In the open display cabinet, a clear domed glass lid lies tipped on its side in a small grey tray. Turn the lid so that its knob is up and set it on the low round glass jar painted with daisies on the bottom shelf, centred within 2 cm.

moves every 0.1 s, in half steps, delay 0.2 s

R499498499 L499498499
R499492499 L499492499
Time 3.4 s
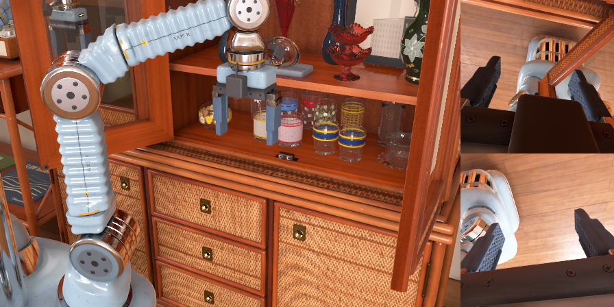C524 R504589468500600500587500451094e430560461 L389582598500600500587500451094e343565547

R499476499e500482500 L499478499e501482501
R499460499e500464500 L499460499e500464500
R499452499e500452500 L499450499e500452500
R499456499e497454500 L499454499e499452499
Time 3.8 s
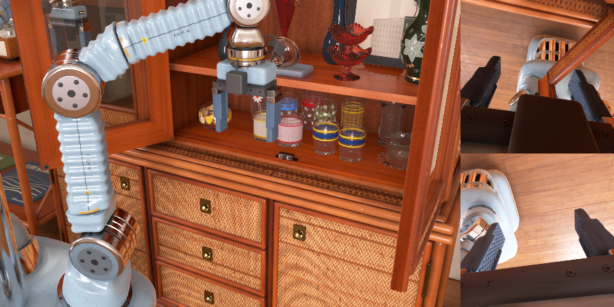C524 R504585468500600500587500451094e431557461 L389579598500600500587500451094e344562547

R499466499e497464500 L500466500e497464500
hold
hold
hold
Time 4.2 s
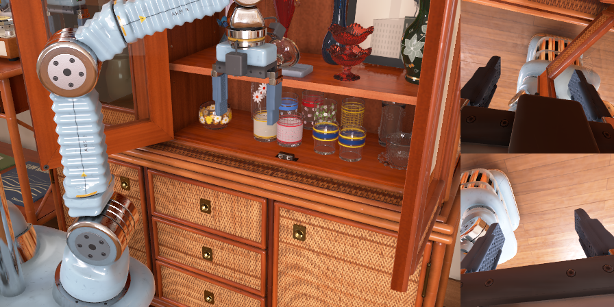C524 R504579468500600500587500451094e430551461 L389572598500600500587500451094e343555547

hold
hold
R500498500
R506498503501500499500
R518496513502500496500e514502489
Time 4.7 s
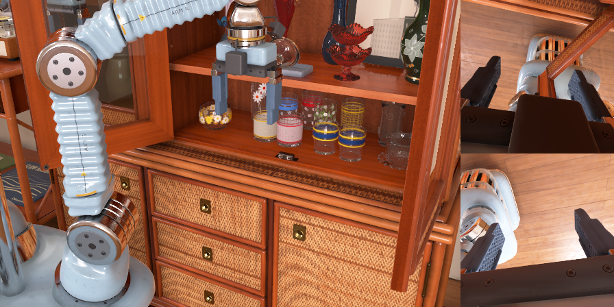C524 R504579468500600500587500451094e430550461 L389572598500600500587500451094e343555547

R532496528502500493500e527502479
R549496545504500490500e542504474 L499498499
R559494565507500487500e554506473
R565492588510500485500e566510476
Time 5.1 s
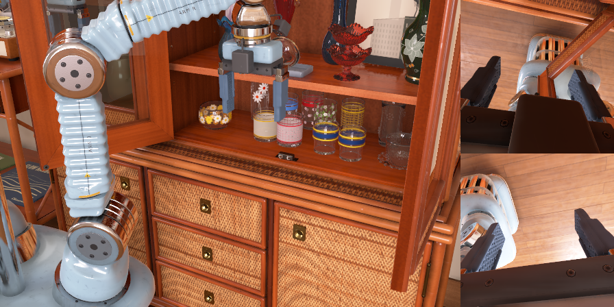C524 R508579472503600501587498451094e433550459 L389572598500600500587500451094e343555547

R564490610513500482500e572512486
R558488636519500482500e578514497
R545482657523498483500e579516513
R529478672526498484500e576516527
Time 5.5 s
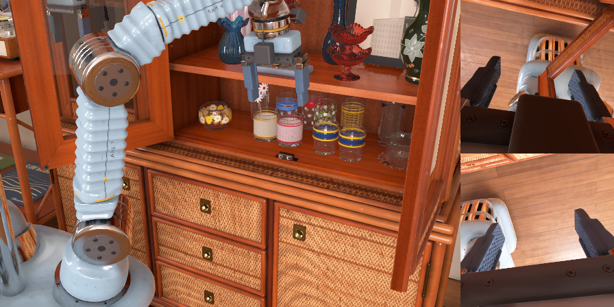C524 R521578490513599507586492450094e445552455 L389572598500600500587500451094e343555547

R511474678529498486500
R491472675529500489500
R474472661527500493500
R462474642526498495500
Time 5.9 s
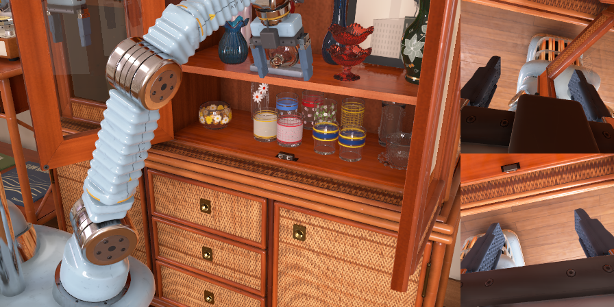C524 R526574528522594526586493449094e463556462 L389572598500600500587500451094e343555547

R461476618523498498500
R467480584517498500500e508504534
R478486549511498500500
R488492520
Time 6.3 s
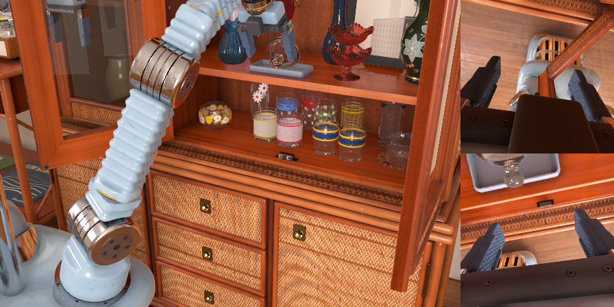C524 R520570550524590537586498449094e468558469 L389572598500600500587500451094e343555547

hold
hold
hold
hold
hold
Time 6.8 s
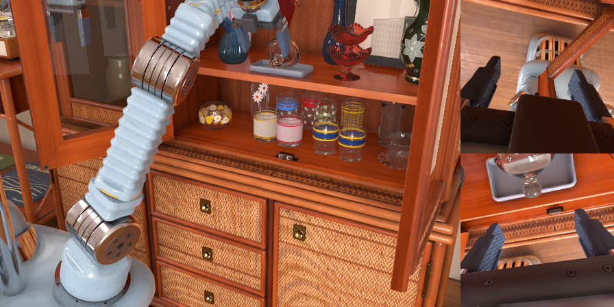C524 R518569554524588541587500450094e468558472 L389572598500600500587500451094e343555547

R499496499
R497494497
hold
R497494497
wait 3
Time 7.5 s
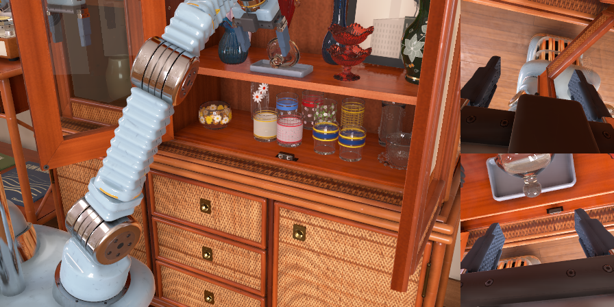C524 R518569554524588541586500450094e468558472 L389572598500600500587500451094e343555547

R508508514493500504462
R516520531486500508500
R523534547480498511500
R524536549480498511500
R523536541484500510500
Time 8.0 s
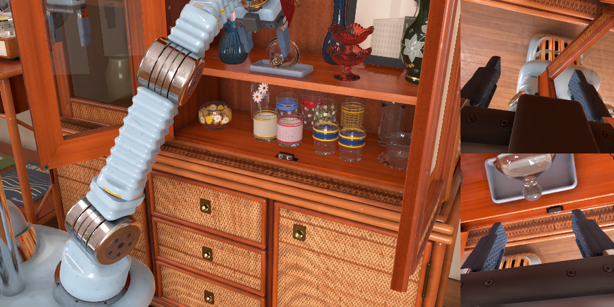C524 R519570557521591537587500450080e471560478 L389572598500600500587500451094e343555547

R519534534487500507500
R512528524490500504500
R507520516494500503500
R503510509
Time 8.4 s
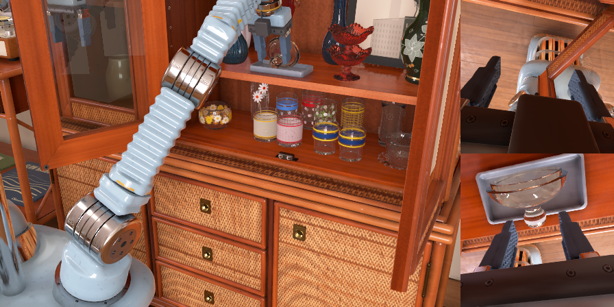C524 R524578565515595526587500450056e477569497 L389572598500600500587500451094e343555547

R500502500
hold
hold
R499496499500500500500
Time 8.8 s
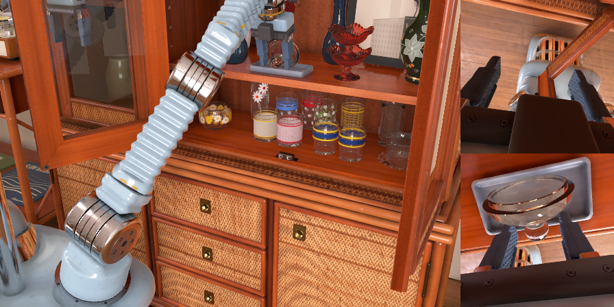C524 R525581568513596524587500450056e478571502 L389572598500600500587500451094e343555547

hold
hold
hold
R499498499500500500460
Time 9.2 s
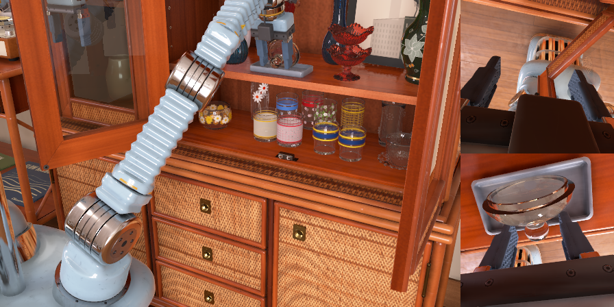C524 R525581568513596524587500450056e478572502 L389572598500600500587500451094e343555547

R499498499500500500460
R499498499500500500460
R499496499500500500461
hold
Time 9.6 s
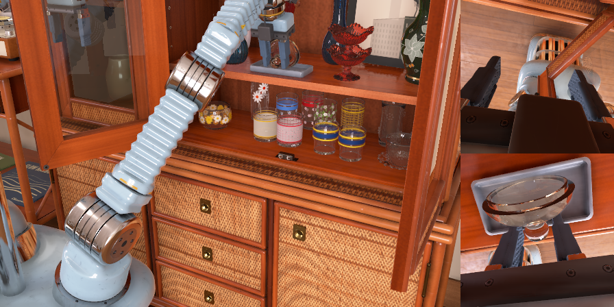C524 R525581568513596523587500450031e478572502 L389572598500600500587500451094e343555547

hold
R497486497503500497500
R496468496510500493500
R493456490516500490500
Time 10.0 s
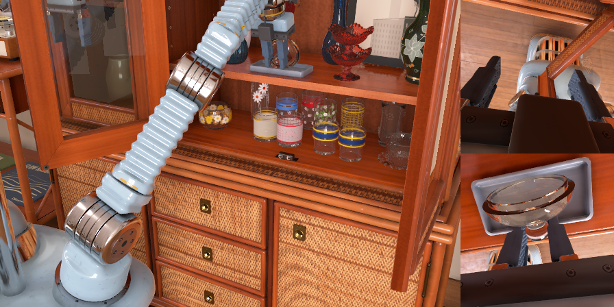C524 R525581568513596523587500450029e478572503 L389572598500600500587500451094e343555547

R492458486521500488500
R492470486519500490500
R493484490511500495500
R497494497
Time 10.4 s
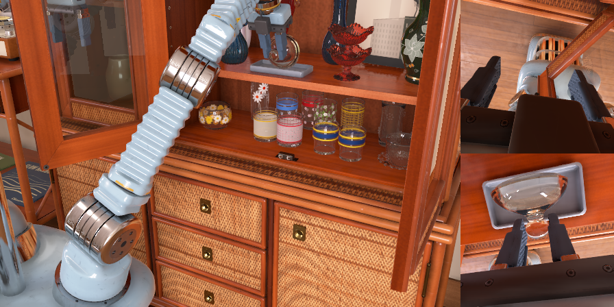C524 R524574565520592535587500450030e476565490 L389572598500600500587500451094e343555547

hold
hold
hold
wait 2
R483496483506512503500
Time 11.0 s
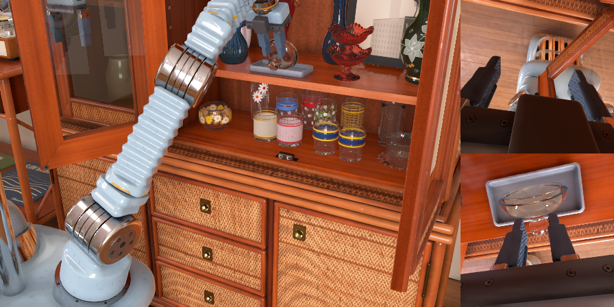C524 R524574565520591536587500450030e475564488 L389572598500600500587500451094e343555547

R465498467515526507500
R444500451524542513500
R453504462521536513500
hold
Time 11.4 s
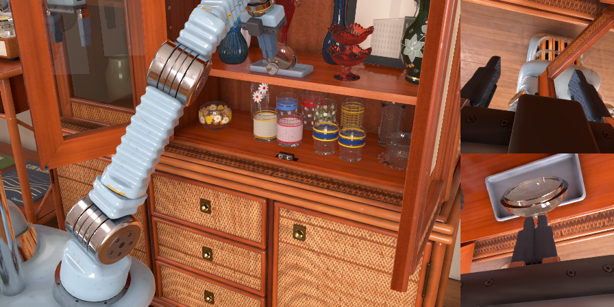C524 R518574560522589540578508438000e470559475 L389572598500600500587500451094e343555547

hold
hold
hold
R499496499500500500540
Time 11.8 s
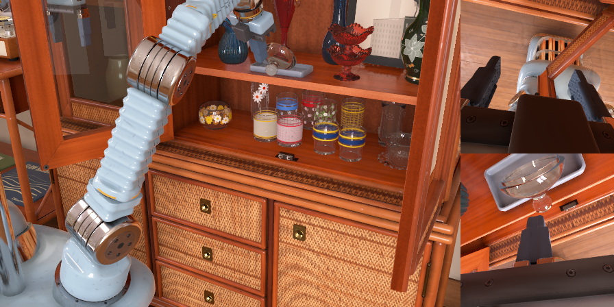C524 R515575558523587543572514432000e466557470 L389572598500600500587500451094e343555547

R499498499500500500540
R499498499500500500540
R499496499500500500540
R499496499500500500540
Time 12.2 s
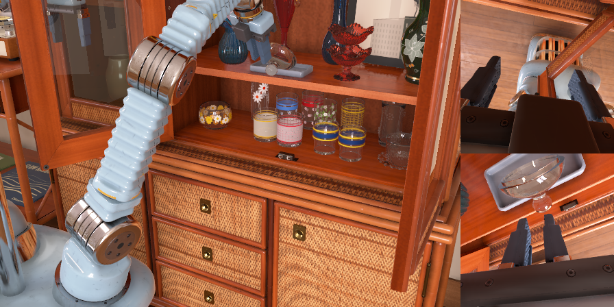C524 R515575558523588543572514432035e467557470 L389572598500600500587500451094e343555547

R499496499500500500540
R499498499500500500530
hold
hold
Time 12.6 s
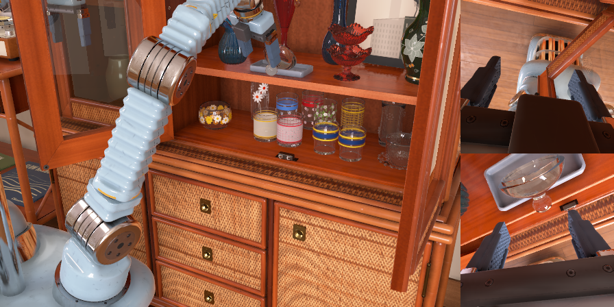C524 R515575558523588543572514432085e467557470 L389572598500600500587500451094e343555547

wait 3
R511510509496492490463
R524524516492486483500
R531536523489482483500
R529534522492486486500
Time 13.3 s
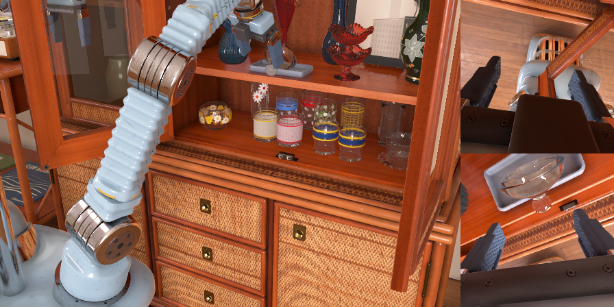C524 R516575558524587542573512433085e467557470 L389572598500600500587500451094e343555547

R521530519493492490500
R512522513497496494500
R506512506
hold
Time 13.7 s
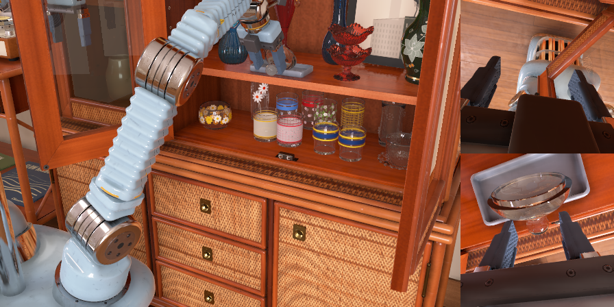C524 R522583563528587539580501440056e470559474 L389572598500600500587500451094e343555547

hold
hold
R500498500500500500460
R500498500500500500460
R500498500499500499460
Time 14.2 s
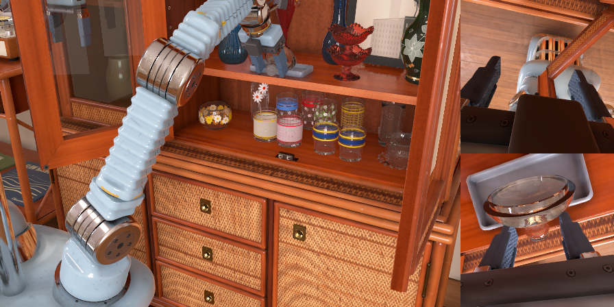C524 R523584564529587539581500441056e470559474 L389572598500600500587500451094e343555547

R499498499499500499460
hold
hold
R497488497504500499500
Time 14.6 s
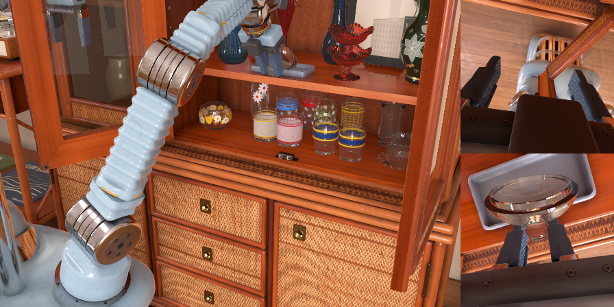C524 R523584564529587539581500441029e470559474 L389572598500600500587500451094e343555547

R496470496510500493500
R493456490516500488500
R489456486519500485500
R489468486516500488500
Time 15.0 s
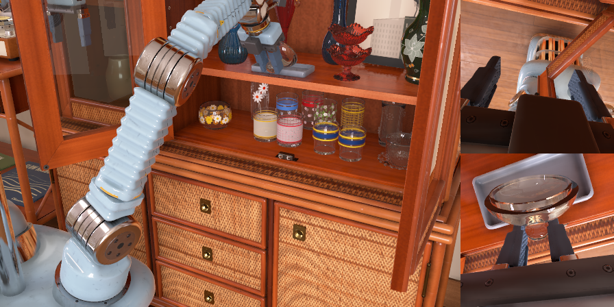C524 R522581563532584544581500441029e468558471 L389572598500600500587500451094e343555547

R495482491510500493500
R497494497
hold
hold
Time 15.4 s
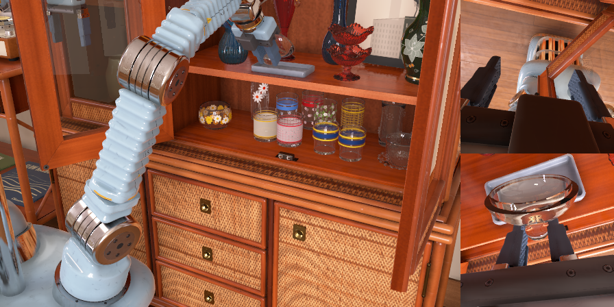C524 R521577562537579550581500441029e464556466 L389572598500600500587500451094e343555547

R480496485510512507500
R464498471520526515500
R448502461531538523500
R441508465538544530500
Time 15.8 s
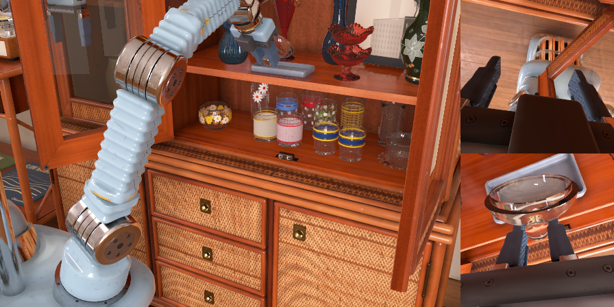C524 R519577560537578551577504437029e463556464 L389572598500600500587500451094e343555547

R440514472543548536500
R440518478546550539500
R445522486544548541500
R448524495544546543500
